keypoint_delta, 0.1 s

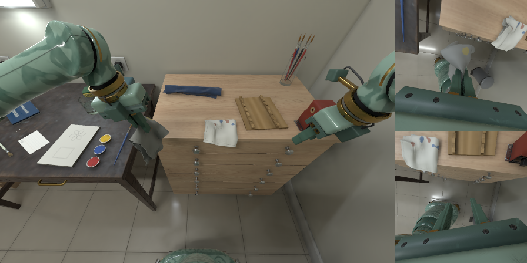R 284 307 238, -10 97 24, 94 1 33, 40. L -148 306 269, 26 97 1, 97 -26 -1, 3. Base. Head 0 50. Camera 1287, 0 77 64, 100 0 0

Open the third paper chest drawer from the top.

R500500501 L500500501504500500496502500 B456496500
